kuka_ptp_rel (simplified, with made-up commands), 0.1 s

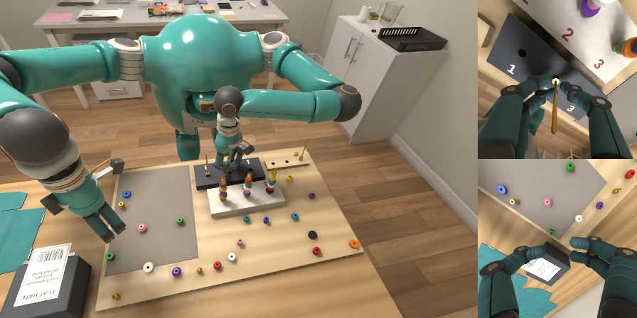R joints 121 75 -79 87 105 -96 2, 561 -282 172, 0 0 -100, 79 61 0, 34, tips 0 -26 129, 12 25 131, -12 25 131. L joints 109 43 -68 121 -90 95 47, 374 17 63, 2 1 -100, 57 -82 0, 7, tips 0 12 145, 12 -16 147, -12 -7 145. Torso joints 380. Base. Camera 840 -95 622, -65 20 -74, 24 97 5

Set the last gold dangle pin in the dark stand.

L: PTP_REL {A1 2.24, A2 0.80, A3 2.30, A4 -0.43, A5 3.45, A6 1.74, A7 -0.67}
L: GRIP(31.3)
L: SET_thumb({thumb_x 0.0, thumb_y 9.1, thumb_z -0.1})
L: SET_index({index_x 0.0, index_y -8.0, index_z 0.0})
L: SET_middle({middle_x 0.0, middle_y -9.2, middle_z 0.0})
